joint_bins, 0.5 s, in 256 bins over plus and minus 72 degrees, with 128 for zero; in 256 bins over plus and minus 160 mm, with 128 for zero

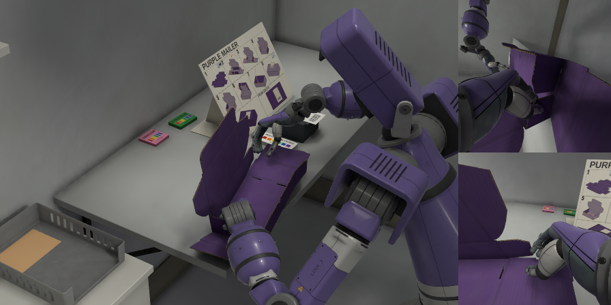R joints 76 61 -50 106 66 -50 54, 563 -198 104, 0 51 -86, 100 -7 -4, 27, tips 15 26 124, 21 68 125, 4 68 125, -12 68 122. L joints 44 41 -24 120 62 -56 -77, 496 108 56, 70 -10 -71, 15 99 1, 0, tips 19 -40 124, 21 -52 126, 5 -48 122, -10 -38 114. Torso joints 376. Base. Camera -322 1396 1273, 45 -71 -54, -85 -53 0

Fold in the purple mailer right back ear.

133 118 126 110 147 124 96 111 128 123 128 128 134 128 128 132 128 128 132 128 128 128 128 128 128 128 128 0 128 128 128 128 128 128 128 128 128 128 128 128 128 128 128 128
